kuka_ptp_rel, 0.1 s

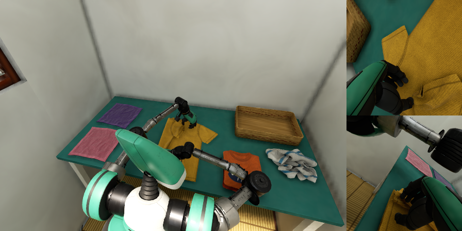R joints 109 45 -71 132 101 -53 -4, 376 56 843, -1 24 -97, -2 97 24, 32, tips 15 23 125, 21 70 125, 4 70 126, -13 71 122, -28 73 109. L joints 125 -2 -84 33 96 -81 -61, 735 -5 848, 28 36 -89, -4 93 36, 32, tips 15 -23 125, 21 -70 125, 4 -70 125, -13 -71 121, -28 -72 109. Torso joints 56. Base. Camera -134 -209 1651, 74 25 -62, 30 -95 -4

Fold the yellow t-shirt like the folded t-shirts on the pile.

R: PTP_REL {A1 0.53, A2 0.19, A3 1.09, A4 -0.28, A5 1.39, A6 -0.87, A7 -0.16}
R: GRIP(32.7)
L: PTP_REL {A1 0.86, A2 -2.02, A3 0.51, A4 -3.52, A5 0.10, A6 -0.92, A7 -1.34}
L: GRIP(32.6)
